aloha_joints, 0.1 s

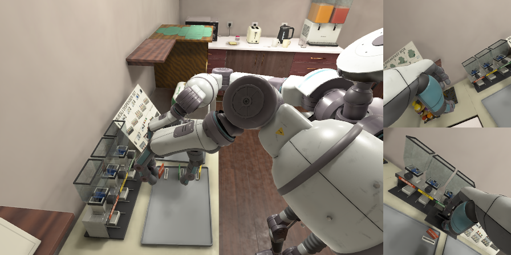R joints 95 52 -71 114 -132 89 -110, 730 -224 239, 4 -3 -100, 97 -23 5, 9, tips 22 45 153, 33 74 154, 8 73 155. L joints 125 54 -80 109 76 -77 46, 716 187 492, 16 -3 -99, -97 20 -16, 50, tips 21 -23 153, 34 -93 154, 9 -93 154. Torso joints 519. Base. Camera 727 517 867, -15 -79 -59, -98 18 1
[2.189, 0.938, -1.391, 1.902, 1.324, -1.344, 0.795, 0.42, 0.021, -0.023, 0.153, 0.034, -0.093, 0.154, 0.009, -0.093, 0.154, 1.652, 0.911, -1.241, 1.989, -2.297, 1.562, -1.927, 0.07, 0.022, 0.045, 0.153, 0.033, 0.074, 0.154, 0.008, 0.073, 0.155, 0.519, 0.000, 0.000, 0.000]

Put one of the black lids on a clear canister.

[2.188, 0.938, -1.390, 1.903, 1.325, -1.343, 0.795, 0.42, 0.021, -0.023, 0.153, 0.034, -0.093, 0.154, 0.009, -0.093, 0.154, 1.700, 0.802, -1.242, 1.897, -2.299, 1.595, -1.943, 0.00, 0.024, 0.067, 0.144, 0.031, 0.063, 0.150, 0.008, 0.063, 0.149, 0.519, 0.000, 0.000, 0.000]
